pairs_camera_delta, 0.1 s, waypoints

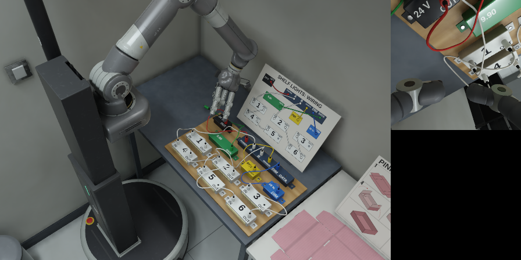R 88 -120 1662, -41 74 53, 2 59 -81, 23, tips 0 -24 158, 30 125 157, 0 22 160, -30 124 157. Base. Camera 2187, 0 -64 -76

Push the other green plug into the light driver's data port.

position x=-6 y=-12 z=+27 rotation rx=+3.3 ry=+4.2 rz=+7.7 grip=-1 thumb thumb_x=+0 thumb_y=+0 thumb_z=+0 index index_x=+0 index_y=+1 index_z=+0 middle middle_x=+0 middle_y=+0 middle_z=+0 ring ring_x=+0 ring_y=-1 ring_z=+0 | base forward=+0 left=+0 turn_left=+0.0
